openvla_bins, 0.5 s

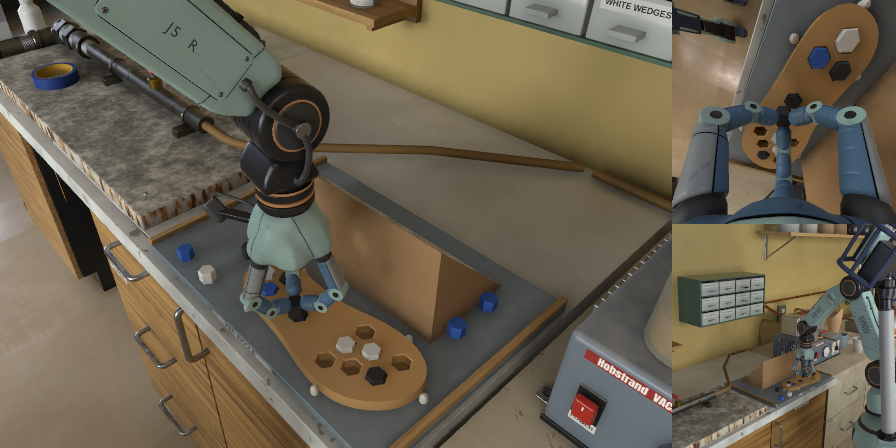R -47 94 678, 2 78 62, 79 -40 47, 14, tips 0 -16 132, 13 7 132, -13 7 133. Base. Camera 554, -2 -79 -62

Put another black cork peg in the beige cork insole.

154 152 96 128 122 124 1 128 127 128 130 129 129 127 128 128 128 128 128
